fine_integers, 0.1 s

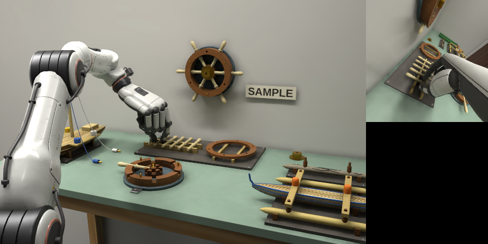R 737 85 45, 11 -6 -99, -3 -100 5, 0, tips 30 55 177, 30 89 178, 8 51 103, -13 47 96, -28 48 88. Base. Camera -350 -477 436, 89 38 -27, 38 -92 -3
73659,8477,4465,30828,-477,1638,0,2954,5455,17693,3010,8950,17776,777,5056,10252,-1293,4655,9638,-2764,4759,8783,0,0,0

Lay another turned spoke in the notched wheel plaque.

73628,8471,3862,30833,-469,1656,0,2930,5427,17701,2935,8976,17777,779,5056,10252,-1352,4634,9561,-2660,4846,8769,0,-2,0
